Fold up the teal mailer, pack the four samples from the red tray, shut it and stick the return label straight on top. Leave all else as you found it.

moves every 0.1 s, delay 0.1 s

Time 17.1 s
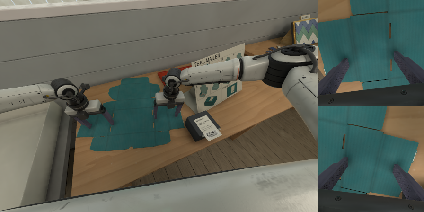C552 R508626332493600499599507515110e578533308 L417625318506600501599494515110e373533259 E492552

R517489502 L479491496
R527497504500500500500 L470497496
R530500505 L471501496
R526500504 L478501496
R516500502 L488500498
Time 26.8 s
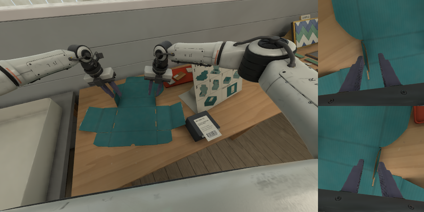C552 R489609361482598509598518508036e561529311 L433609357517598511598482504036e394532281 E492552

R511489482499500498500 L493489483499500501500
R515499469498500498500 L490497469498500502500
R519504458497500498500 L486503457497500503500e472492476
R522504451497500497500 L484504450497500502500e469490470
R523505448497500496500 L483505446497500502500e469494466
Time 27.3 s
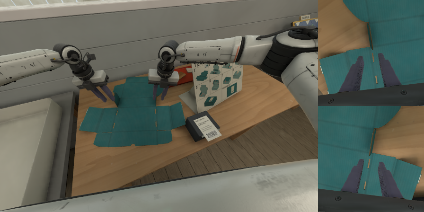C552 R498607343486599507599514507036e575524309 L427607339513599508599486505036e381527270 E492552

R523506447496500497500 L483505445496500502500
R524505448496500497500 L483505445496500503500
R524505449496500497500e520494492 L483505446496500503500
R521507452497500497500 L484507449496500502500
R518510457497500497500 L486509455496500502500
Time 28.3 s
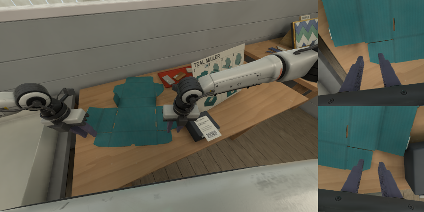C552 R514617305493600500600507506036e590525304 L416617299507600501600493506036e365530243 E492552

hold
R499514500500501500500 L500513503
R497527499 L500526504500501500500
R498529499499501500500 L501529503
R498523499500501500500e492509504 L501524502
R498515499e493505503 L503515500e504503508
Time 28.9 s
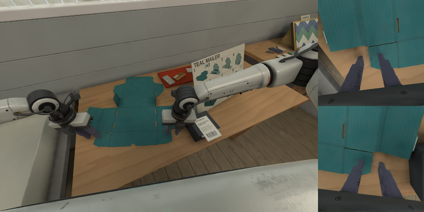C552 R513628305493600499600507505036e587531305 L416628300507600500600493505036e366533246 E492552

R496507500 L504507500e503501506
R490503501 L510504501e504501508
R484503500 L516504501
R483503500 L517504500
R491502501 L510503500
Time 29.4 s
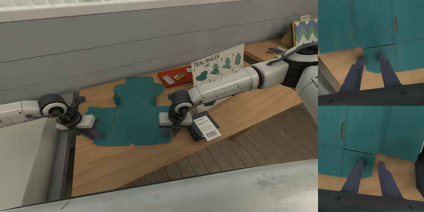C552 R510630305495600500600505505034e582532308 L419629301506600500600494505037e368533250 E492552

R491498500 L510499500
R494493500 L508493500
R491483500 L510483500
R488474500 L513475501
R482471499 L519472501
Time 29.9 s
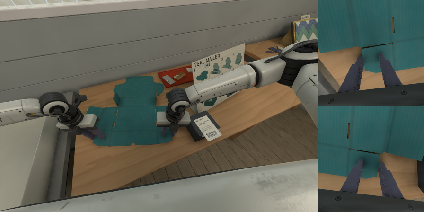C552 R508623305495600500600505504037e581528308 L421623301505600500600495505038e368531250 E492552

R476472499 L525473501
R469477499499499506500 L532477501500501494500
R464484499499500510500 L537484502500501490500
R460493499500500515500 L541494502500501485500
R458504499499500518500 L541505502501501482500
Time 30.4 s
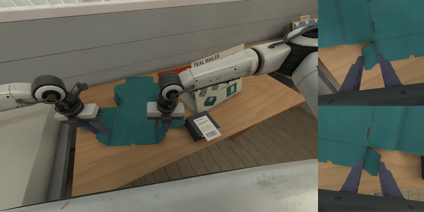C552 R495611305488599500599512504036e575525310 L433611302512599501599488505037e369528254 E492552

R462517499498499519500 L537517501501501481500e498514496
R469527499498499518500 L531527501500500481500e498516496
R480535500499500515500e509531497 L521536501500500484500e498523494
R489539500499501511500 L512538501500500487500e497523493
R488522500500500509500 L511522501501500491500
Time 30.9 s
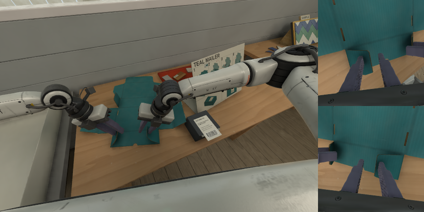C552 R477621303456590497590544504036e579538307 L452621302545590501589455504036e370537252 E492552

R494516499500500505500 L506515500501500495500
R498509501 L503509500
hold
R501504500 L501503500500500500500
R503500500500500498500 L499499500500500502500
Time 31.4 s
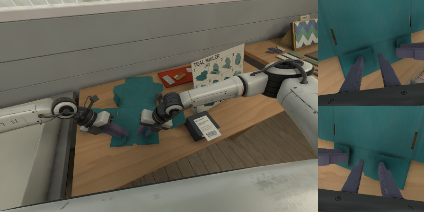C552 R476624304452588498588548504035e579541308 L453624303548588502588452504036e369539253 E492552

R510489500500500494500 L492488499499500506500
R519478501500500489500 L483476499499500510500
R525476501501500485500 L475475499500500515500
R529483501501500482500 L470483499499500517500
R527487501501500485500 L473488500499500515500
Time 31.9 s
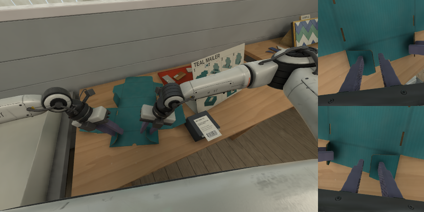C552 R484616304469595499595531504036e577530309 L445615302531595502595469504036e369532253 E492552

R521487501500500489500 L479487499499500511500
R514481500500500493500 L487481499500500506500
R507477500 L493477500500500502500
R503485500 L497485500e501491500
L500495500
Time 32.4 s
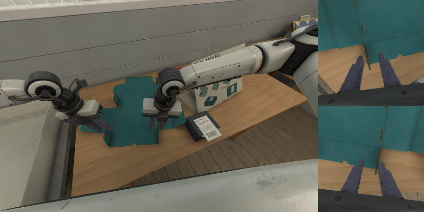C552 R493606304482598500598518504036e578522308 L436606302518598501598482504036e369527252 E492552

R500501500
R499501500
hold
hold
R500500500500500500464 L508500511499494503540
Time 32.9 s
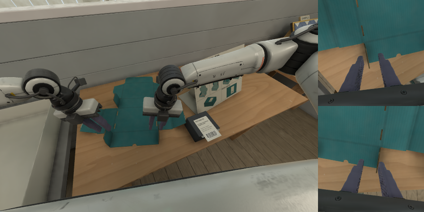C552 R493607304483598499598517504036e578523308 L436607301518598501598482504036e369527252 E492552

L516500522499488506540
L521500529499484507540
L522500531499483507540
R501500499499498500500 L520504531499484506540
R502500496499496500500 L519511531499485505540
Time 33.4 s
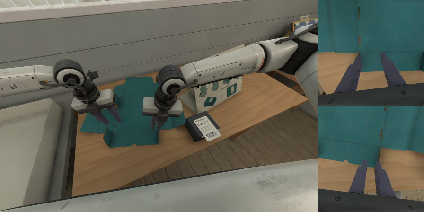C552 R493607304483598499598517505000e578523308 L446607315507600501595493529068e384525272 E492552

R504499489498490499500 L515524531499487504522
R506499482496485498500 L512533530499490503500
R507499480496482498500 L507538522500493502500
R508500480496482498500 L504539512501496501500e515518509
R507504481496484498500 L501533504e509515505
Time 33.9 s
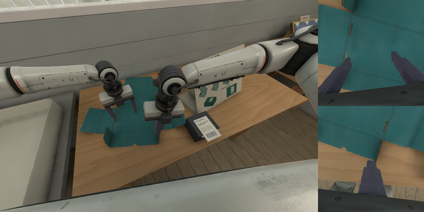C552 R496606296487599490595516528000e578524308 L452622329500600499588501548098e398534283 E492552

R505510484496487499500 L499526500500500501500e505510502
R503521489498492499500 L498522497
R501527496 L497520494499500502500
R500523505 L495523492497500503500
R499513512 L495524492497500503500
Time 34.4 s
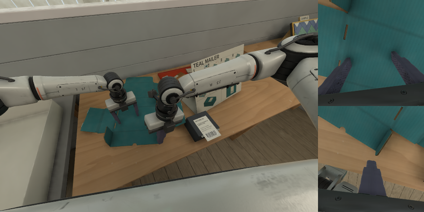C552 R498615291491598484589515542000e576530310 L452630331499600501588500548098e399536285 E492552

R499500516
R498490519
R497487526
R497487531 L495525491
R498490536e499493500
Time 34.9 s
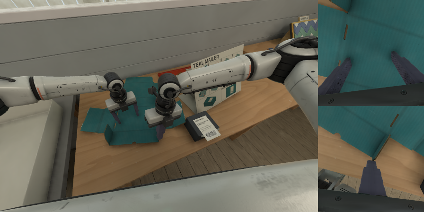C552 R497612298490598483589516542000e576529310 L452630331499600501587500549098e399537285 E492552

R498495538e496495501
R498503538e495498501
R498507535
R499511530
R499514526
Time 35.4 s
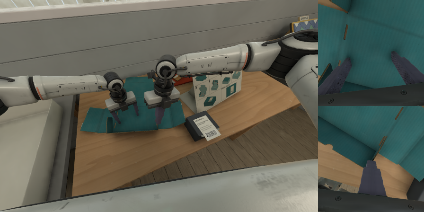C552 R496608315490598484589516542000e574527311 L452629331499600501587500549098e399536285 E492552

R500514519
R500512511
R501505500499500499500
R501498488
R502492477
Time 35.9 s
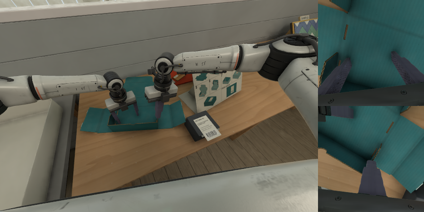C552 R495610320490598485589516542000e573528311 L452629331499600501587500549098e399536285 E492552

R502488472
R501484480
R500481492499501500500
R499484506500504500500
R499490517502508501500
